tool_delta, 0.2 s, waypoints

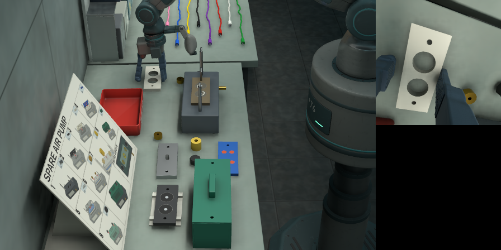R -116 1134 1773, 9 100 0, 100 -9 -1, 68. Camera 1146, -1 60 80, 100 2 0

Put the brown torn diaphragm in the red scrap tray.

R499505476500500500500
